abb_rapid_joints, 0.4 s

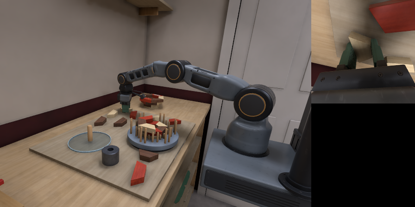R joints 14 71 38 -7 66 -35, 688 -180 33, 5 -12 -99, -39 91 -14, 34. Torso joints 526. Base. Camera 149 664 373, 37 -88 -29, -91 -40 7
MoveAbsJ [14.2,71.2,38.1,-6.7,66.1,-34.8], vmax, fine, tool0;
g_MoveTo 34.0;
Set_torso [525.6];
Set_base [0.0,0.0,0.0];

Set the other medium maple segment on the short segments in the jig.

MoveAbsJ [12.6,50.2,67.1,-7.2,59.0,-28.3], vmax, fine, tool0;
g_MoveTo 0.3;
